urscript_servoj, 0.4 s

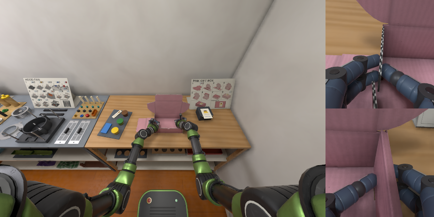R joints -3 10 81 38 -50 55, 699 -165 32, 79 -16 -59, -4 -98 22, 3, tips 0 -10 141, 12 12 145, -12 8 145. L joints -10 3 84 58 -38 41, 671 77 51, 90 -1 -44, -3 -100 -3, 0, tips 0 8 144, 12 -6 147, -12 -6 145. Torso joints 654. Base. Head 0 48. Camera 105 1 839, 67 0 -74, 0 -100 0
servoj([-0.0496, 0.1697, 1.4113, 0.6646, -0.8704, 0.9655]) # right
rq_move(249) # right
set_thumb([0.000, -0.010, 0.141]) # right
set_index([0.012, 0.012, 0.145]) # right
set_middle([-0.012, 0.008, 0.145]) # right
servoj([-0.1792, 0.0609, 1.4638, 1.0121, -0.6609, 0.7128]) # left
rq_move(255) # left
set_thumb([0.000, 0.008, 0.144]) # left
set_index([0.012, -0.006, 0.147]) # left
set_middle([-0.012, -0.006, 0.145]) # left
set_torso([0.654])
set_base([0.000, 0.000, 0.0000])
set_head([0.0009, 0.8374])

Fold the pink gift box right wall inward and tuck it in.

servoj([-0.0310, 0.1708, 1.3320, 0.7948, -0.8071, 0.7776]) # right
rq_move(255) # right
set_thumb([0.000, 0.007, 0.131]) # right
set_index([0.012, -0.005, 0.136]) # right
set_middle([-0.012, -0.013, 0.134]) # right
servoj([-0.1858, 0.0565, 1.4015, 1.1559, -0.5958, 0.5667]) # left
set_thumb([0.000, -0.018, 0.128]) # left
set_index([0.012, 0.017, 0.134]) # left
set_middle([-0.012, 0.016, 0.134]) # left
set_torso([0.652])
set_base([0.000, 0.000, -0.0006])
set_head([0.0027, 0.8379])
